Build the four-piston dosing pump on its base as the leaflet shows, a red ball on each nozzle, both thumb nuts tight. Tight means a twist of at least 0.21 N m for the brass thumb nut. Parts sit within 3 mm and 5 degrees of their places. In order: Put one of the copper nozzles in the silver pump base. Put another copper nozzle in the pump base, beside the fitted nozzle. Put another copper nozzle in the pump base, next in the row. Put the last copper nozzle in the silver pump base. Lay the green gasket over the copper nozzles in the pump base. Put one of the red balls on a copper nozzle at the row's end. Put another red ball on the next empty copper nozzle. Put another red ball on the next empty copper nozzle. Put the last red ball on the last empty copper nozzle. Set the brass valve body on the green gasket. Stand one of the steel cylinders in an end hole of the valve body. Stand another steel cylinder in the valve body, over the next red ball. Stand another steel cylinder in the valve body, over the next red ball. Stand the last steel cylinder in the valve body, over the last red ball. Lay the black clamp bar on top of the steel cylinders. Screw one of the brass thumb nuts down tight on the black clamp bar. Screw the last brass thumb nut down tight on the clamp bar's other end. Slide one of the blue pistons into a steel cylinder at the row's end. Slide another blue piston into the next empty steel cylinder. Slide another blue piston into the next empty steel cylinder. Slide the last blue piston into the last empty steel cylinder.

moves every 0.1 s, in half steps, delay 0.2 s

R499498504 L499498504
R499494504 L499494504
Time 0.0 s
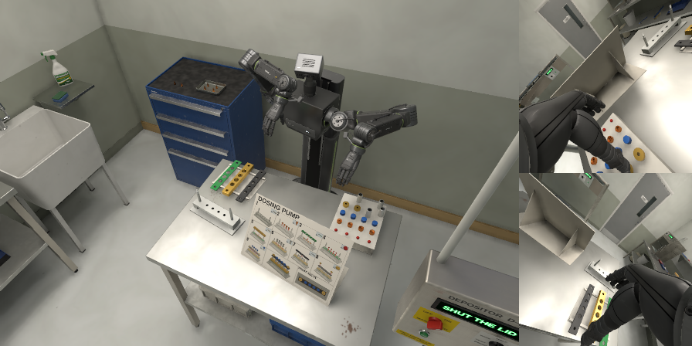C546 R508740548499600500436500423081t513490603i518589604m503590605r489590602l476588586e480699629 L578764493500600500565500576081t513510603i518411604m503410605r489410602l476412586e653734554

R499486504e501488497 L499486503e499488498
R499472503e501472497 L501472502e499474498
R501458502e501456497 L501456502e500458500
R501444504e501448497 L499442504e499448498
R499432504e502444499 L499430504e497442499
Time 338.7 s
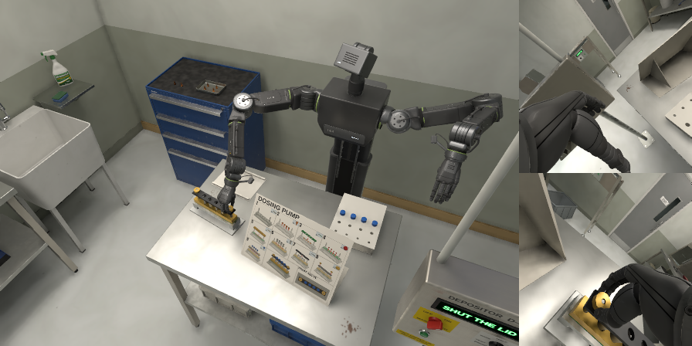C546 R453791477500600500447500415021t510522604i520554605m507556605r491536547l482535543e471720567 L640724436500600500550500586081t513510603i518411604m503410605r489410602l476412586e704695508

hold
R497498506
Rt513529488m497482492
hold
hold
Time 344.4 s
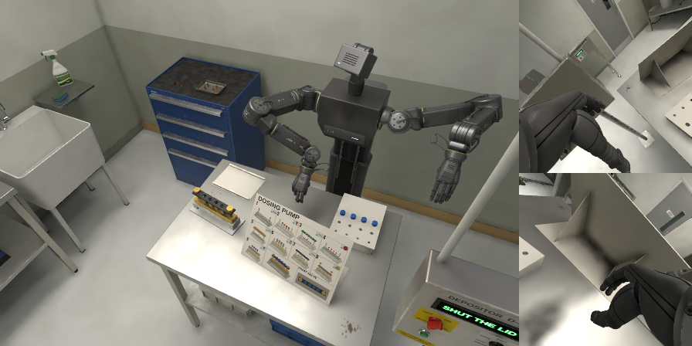C546 R536786484499600500452500412034t512516605i520563605m506563605r492534556l482533550e487707538 L640724436500600500550500586081t513510603i518411604m503410605r489410602l476412586e704695508

R628512479500472500500e583518427
R627518480501470499500e582528434
R617530485500472497500e581534442
R603546488499474499500e570548450
R583556494499476499500e550568462
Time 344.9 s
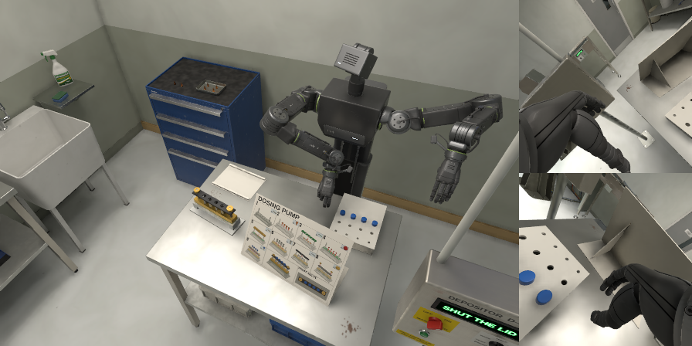C546 R560789480499600501468500405034t512516605i520563605m506563605r492534556l482533550e505708521 L640724436500600500550500586081t513510603i518411604m503410605r489410602l476412586e704695508

R561558497499480499500e525584477
R541550500499484499500e512580487
R526540502499490499500e504564493
R514524503499494499500e501544499
R507512504
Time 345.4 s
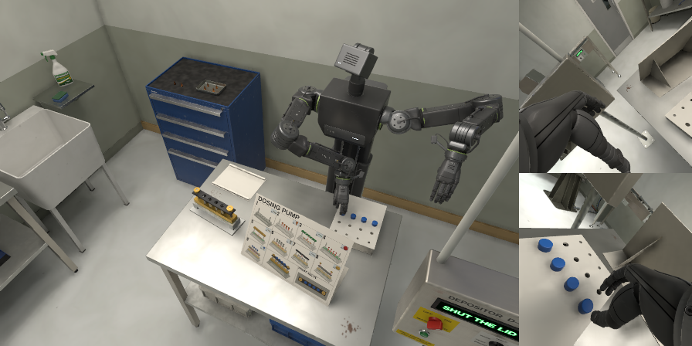C546 R578800478499600501484501401034t512516605i520563605m506563605r492534556l482533550e515721514 L640724436500600500550500586081t513510603i518411604m503410605r489410602l476412586e704695508

hold
hold
hold
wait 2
R497500503
R496500502
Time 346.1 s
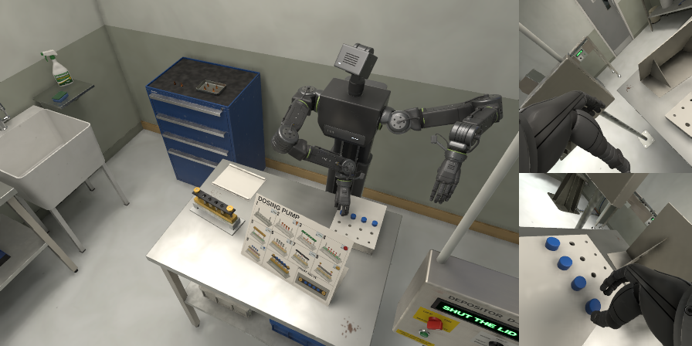C546 R579802478500600500486500401034t512516605i520563605m506563605r492534556l482533550e515726513 L640724436500600500550500586081t513510603i518411604m503410605r489410602l476412586e704695508

hold
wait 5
R500512506500498500500
R500522508t500504500i500498500m500498500
R500528508t500510500i500492500m500492500
R500524506t500506500i500489500m500489500e497530503
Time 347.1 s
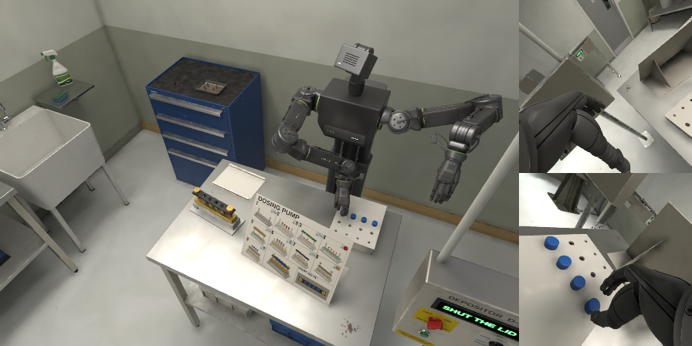C546 R579803478500600500486500401034t512516605i520563605m506563605r492534556l482533550e514727514 L640724436500600500550500586081t513510603i518411604m503410605r489410602l476412586e704695508

R502516504t500505500i500493500
R500510503t500504500i500495500
Rt501505499i500499500m499500500
Rt501512497i499496499m499498499r500500498l501500498
Rt502518494i499493497m499494497
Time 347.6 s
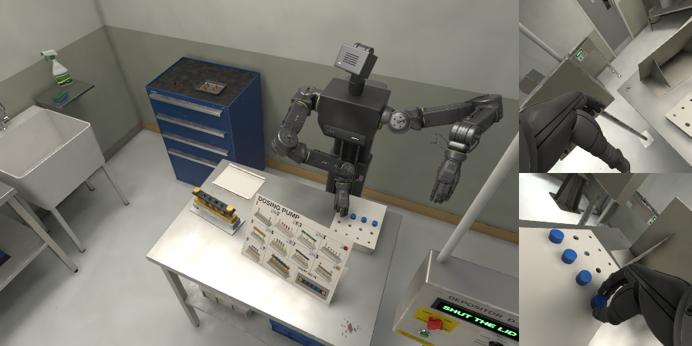C546 R579807479500600500487500401019t512522605i520554605m506553605r492534556l482533550e514731514 L640724436500600500550500586081t513510603i518411604m503410605r489410602l476412586e704695508

Rt502518494i499492497m500493497r500500497
R499492501t502518494i499489497m500491497l501500498
R499482501r500500498
R500462503i498489497r500500498l500500498
R497440503r500500498l500500498e490458502
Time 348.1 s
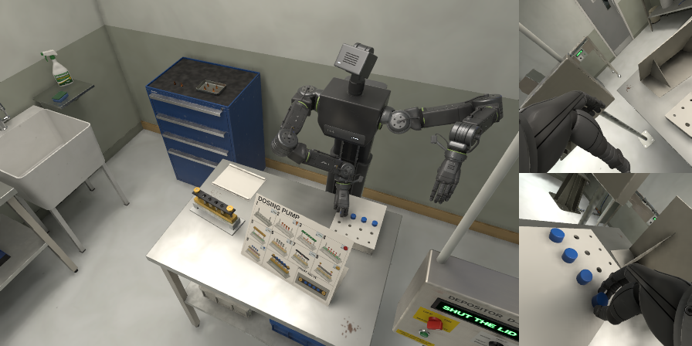C546 R579808479500600500487500401016t513525604i521554605m505554605r492534553l483533548e514732514 L640724436500600500550500586081t513510603i518411604m503410605r489410602l476412586e704695508

R490420504e490432504
R478410506r500500498l500500498e483410512
R442422511e450416532
R406442515e421434554
R376464520r500501498l500501499e398452574
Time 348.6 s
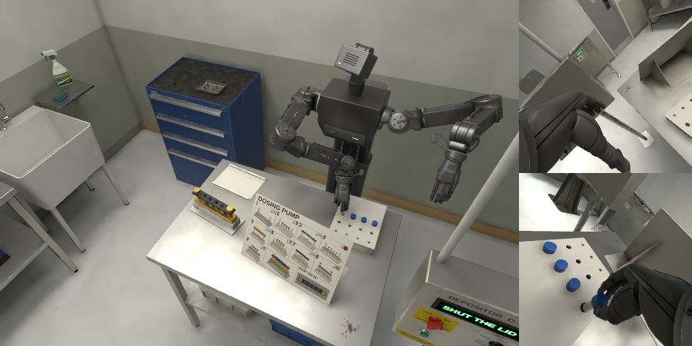C546 R578796479500600500487500401016t512525604i520554606m505553605r492533550l482533545e512722515 L640724436500600500550500586081t513510603i518411604m503410605r489410602l476412586e704695508

R360478522e393464589
R358482522e396472600
R358484522e406476607
R359486523e413480614
R360486522e423482618
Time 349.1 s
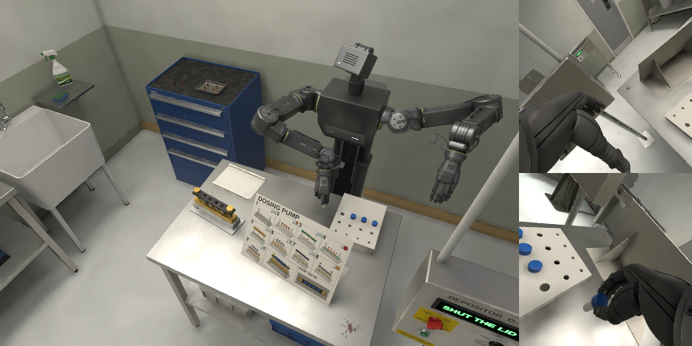C546 R554787482500600500487500401016t512525604i520554606m505553605r492534548l482534544e493711530 L640724436500600500550500586081t513510603i518411604m503410605r489410602l476412586e704695508

R359486523500500500500e435486620
R358486522e441500623
R358486522e448522624
R358486522e456528624
R359486523e467534615
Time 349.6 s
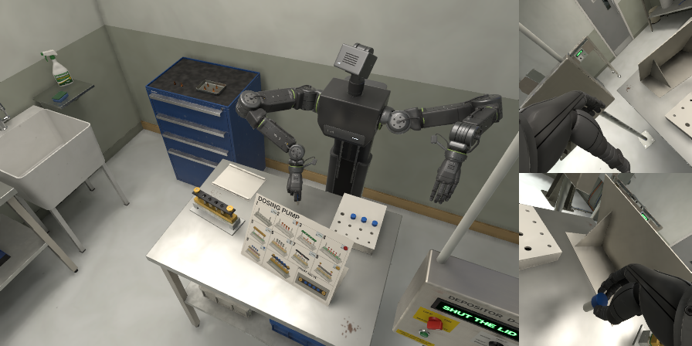C546 R525785485500600500487500401016t512525604i520554606m505553605r492534548l482534544e477708554 L640724436500600500550500586081t513510603i518411604m503410605r489410602l476412586e704695508

R360486522500500500500e477530605
R360486522e485530591
R360486522
R359486520
R358486522
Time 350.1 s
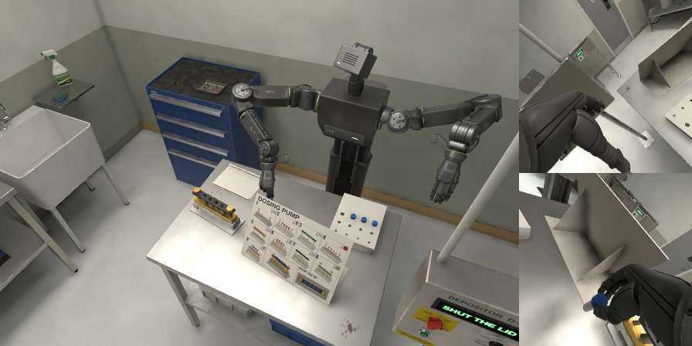C546 R496782489500600500487500401016t512525604i520554606m505553605r492534548l482534544e470714578 L640724436500600500550500586081t513510603i518411604m503410605r489410602l476412586e704695508

R359484520
R360484522
R360484522499500501500
R360486522
R359486520e500506489
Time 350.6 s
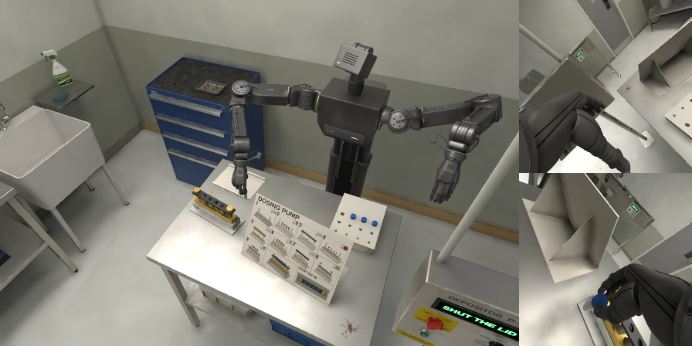C546 R469780493501600500487500401016t512525604i520554606m505553605r492534548l482534544e469717588 L640724436500600500550500586081t513510603i518411604m503410605r489410602l476412586e704695508

R362484520e498504473
R366486519
R377490518
R400504515
R425516512
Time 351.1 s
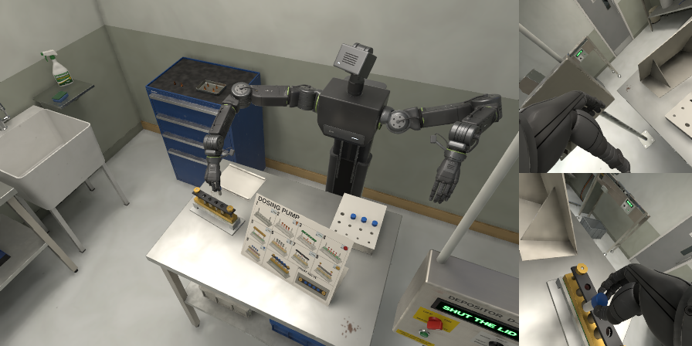C546 R437777497501600500487500401016t512525604i520554606m505553605r492534548l482534544e469719586 L640724436500600500550500586081t513510603i518411604m503410605r489410602l476412586e704695508

R452522510
R472522506
hold
R496506502
hold
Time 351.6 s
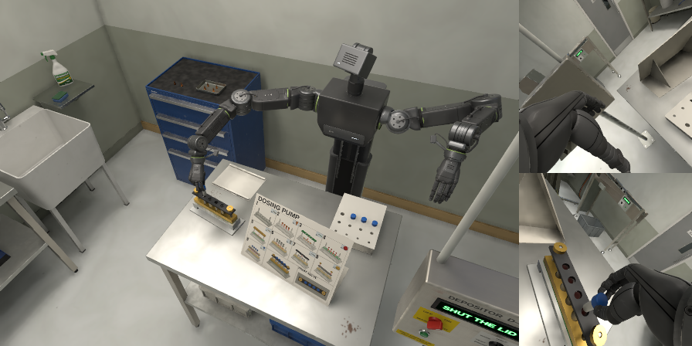C546 R422779499501600500487500401016t512525604i520554606m505553605r492534548l482534544e469723578 L640724436500600500550500586081t513510603i518411604m503410605r489410602l476412586e704695508

R501500501
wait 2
Ri498488496r500501499l500501499
hold
R504496501
hold
R504498501
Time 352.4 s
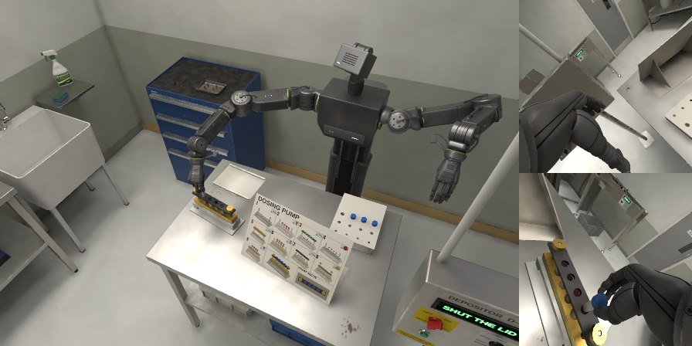C546 R421781499500600500487500401016t512525604i520554606m505553605r492535547l482535543e469724578 L640724436500600500550500586081t513510603i518411604m503410605r489410602l476412586e704695508

hold
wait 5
R502498504
R500498506500500497500
R500500506
R500504503
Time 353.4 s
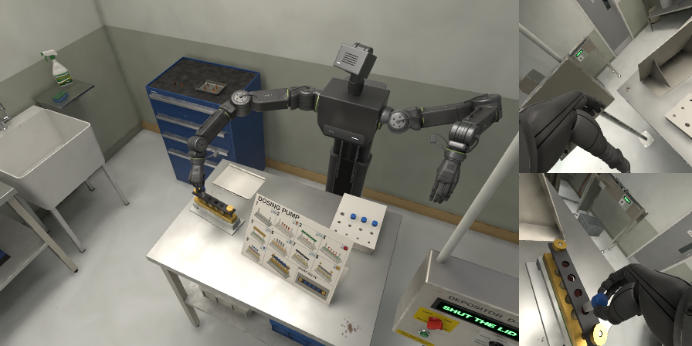C546 R421781499500600500487500401016t512525604i520554606m505553605r492535547l482535543e469724578 L640724436500600500550500586081t513510603i518411604m503410605r489410602l476412586e704695508

R500506503
R500506503
R501508501
R503512503
R503514503
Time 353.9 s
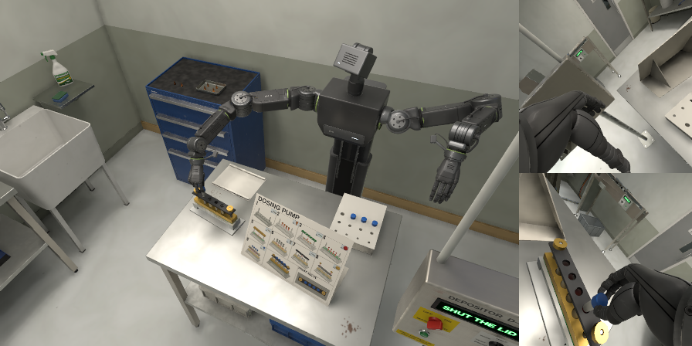C546 R421782499501600500487501401016t512525604i520554606m505553605r492535547l482535543e469724578 L640724436500600500550500586081t513510603i518411604m503410605r489410602l476412586e704695508

R503514503
hold
R501504501
hold
hold
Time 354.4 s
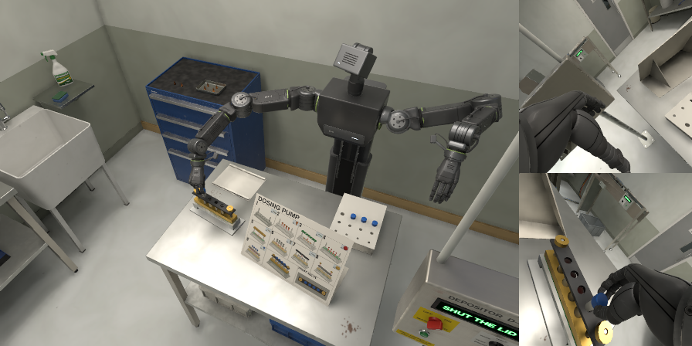C546 R421784499501600500487501401016t512525604i520554606m505553605r492535547l482535543e469726577 L640724436500600500550500586081t513510603i518411604m503410605r489410602l476412586e704695508

hold
R501504501
R501512501
R501524501
R501530501
R503530503
R503526503t501513496i498491497m500494497r500501500
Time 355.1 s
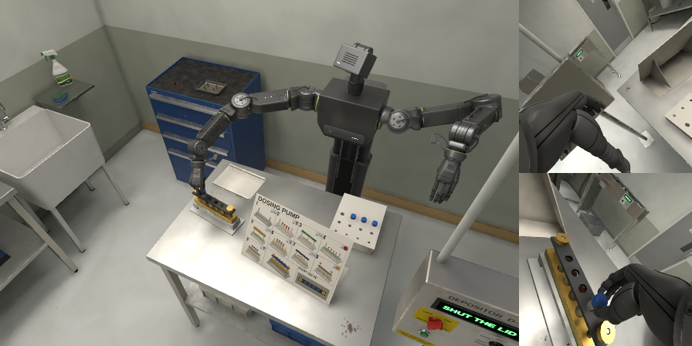C546 R421787499501600500487501401016t512525604i520554606m505553605r492535547l482535543e469727577 L640724436500600500550500586081t513510603i518411604m503410605r489410602l476412586e704695508

Rt500504499i499497499m500498499
Rt500499500i500501500m500501500r500499500
R501500501t500499500i500502500m500502500r500499500
Rt500499500i500502500m500502500
Rt500498500i500502500m500502500
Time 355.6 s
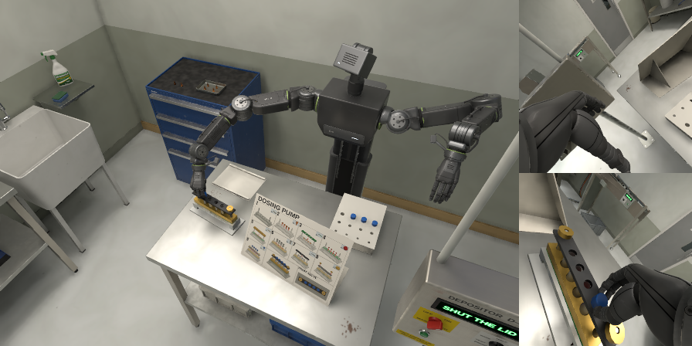C546 R421791499501600500487501401018t512523605i520554606m505554605r492536547l482535543e469729576 L640724436500600500550500586081t513510603i518411604m503410605r489410602l476412586e704695508

Rt500495500i500506500m500506500r500500501l500500501
Rt500493500i500507500m500507500r500500503
Rt500495500i500505500r499501504l500499503
Rr500499505l501497504
Rl501498505
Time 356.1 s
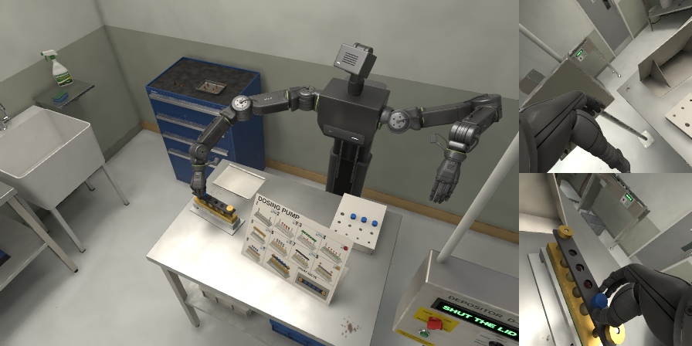C546 R421791499501600500487501401029t512519605i520560606m505560605r492535548l482535543e469729576 L640724436500600500550500586081t513510603i518411604m503410605r489410602l476412586e704695508

Rr500500502
Rr500500502
Rl500500501
Rr500500502l500500501
Rl500500501
Rr500500501
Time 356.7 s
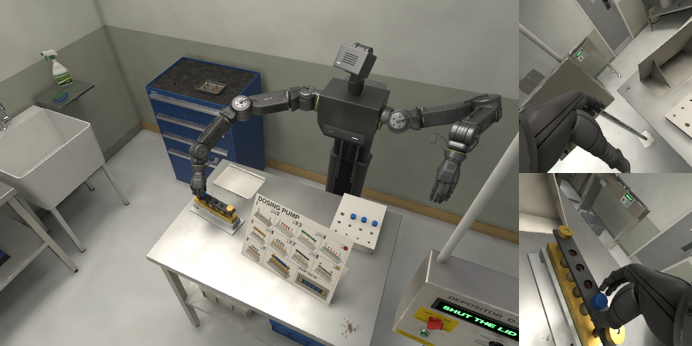C546 R421791499501600500487501401034t512516605i520562606m505562605r492534554l482532549e469729576 L640724436500600500550500586081t513510603i518411604m503410605r489410602l476412586e704695508

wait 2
R501490501
R504480501e500484503
R513470501
R527466498
R559476493501498501500
R590488487
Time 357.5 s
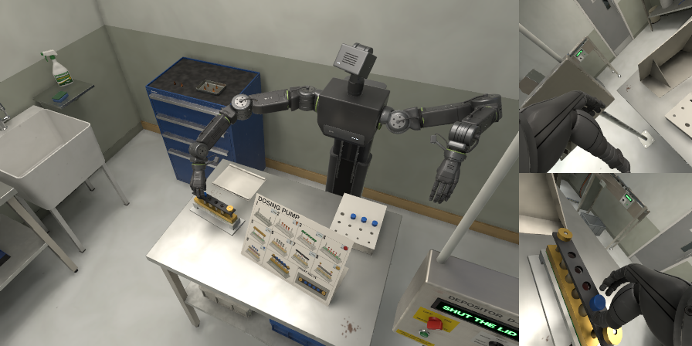C546 R421790499501600500487500401034t512516605i520562606m505562605r492534555l482532550e469727577 L640724436500600500550500586081t513510603i518411604m503410605r489410602l476412586e704695508

R618500483
R634506481500496500500e501474531
R641508480
R644510480e500490511
R644510480500496497500e500498503
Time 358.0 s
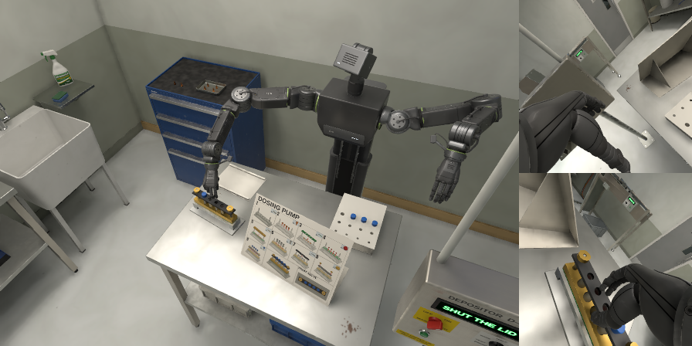C546 R439787496500600501488501401034t512516605i520562606m505562605r492534555l482532550e469722584 L640724436500600500550500586081t513510603i518411604m503410605r489410602l476412586e704695508

R644508480e500498492
R644508480499496499500e501494476
R644508480 Le499496501
R642508478499496499500
R642510478
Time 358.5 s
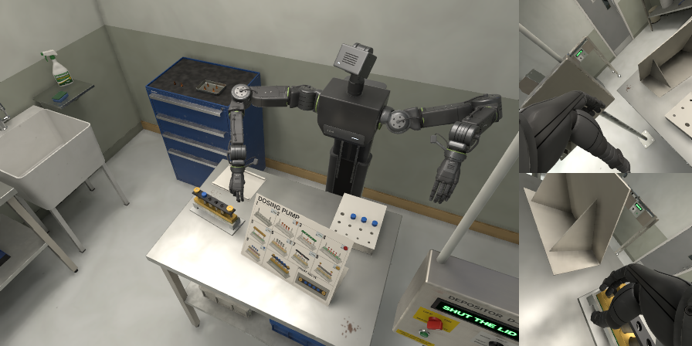C546 R468789492500600501490501400034t512516605i520562606m505562605r492534555l482532550e469720585 L640724436500600500550500586081t513510603i518411604m503410605r489410602l476412586e704695508

R642510478
R642510478500496500500
R642510478
R644510480
R642510481499496499500e526514400
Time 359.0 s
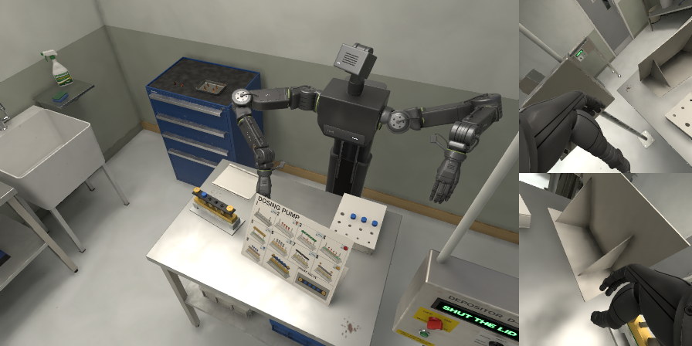C546 R495791487500600501492501400034t512516605i520562606m505562605r492534555l482532550e470720574 L640724436500600500550500586081t513510603i518411604m503410605r489410602l476412586e704695508

R642508481
R641508480
R641510480499496499500
R641510480e563524388
R641508480e577512385
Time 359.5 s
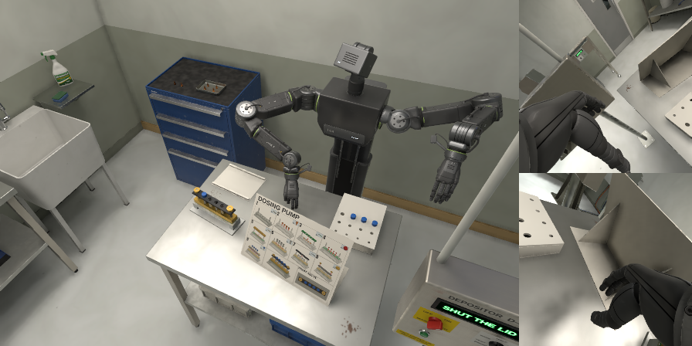C546 R527793482500600501495501400034t512516605i520562606m505562605r492534555l482532550e475724553 L640724436500600500550500586081t513510603i518411604m503410605r489410602l476412586e704694508

R642508481499496501500e589512386
R642508481e595516395
R642510481e604522403
R641510483499496499500e606526416
R633508483e609524427
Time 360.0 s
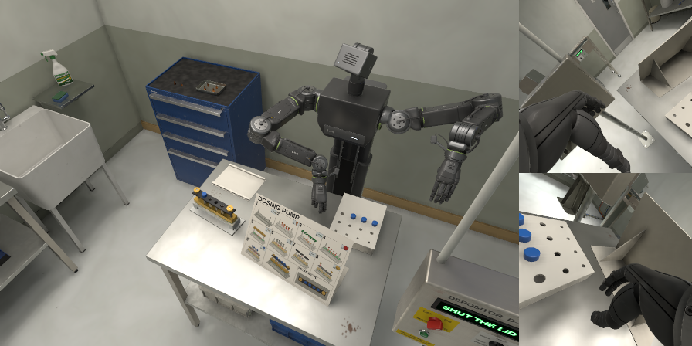C546 R554795478500600501497501400034t512516605i520562606m505562605r492534555l482532550e491728530 L640724436500600500550500586081t513510603i518411604m503410605r489410602l476412586e704695508

R623512484e605526440
R600518488500498500500e587540458
R576526493e566558477
R549528497499498499500e541560492
R528524499e525550499
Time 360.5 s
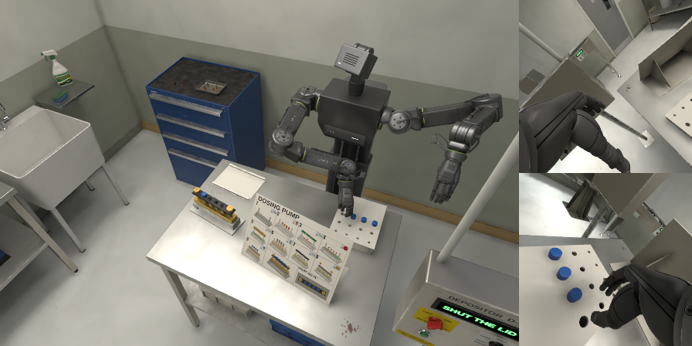C546 R583798473499600501499501400034t512516605i520562606m505562605r492534555l482532550e513733515 L640724436500600500550500586081t513510603i518411604m503410605r489410602l476412586e704695508

R513514501e511532503
hold
hold
R500500503
hold
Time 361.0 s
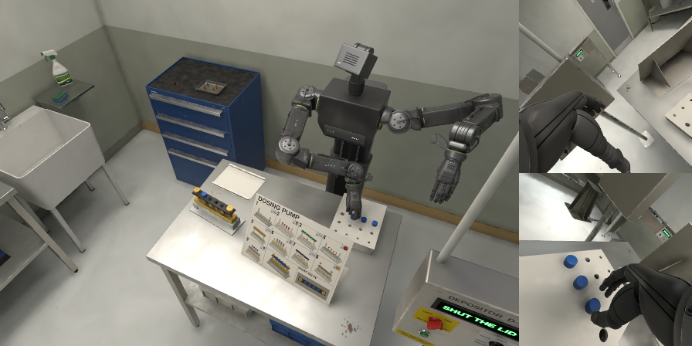C546 R590802472500600500499500400034t512516605i520562606m505562605r492534555l482532550e518742514 L640724436500600500550500586081t513510603i518411604m503410605r489410602l476412586e704695508

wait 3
R496498502
hold
R497500503
hold
R499500504
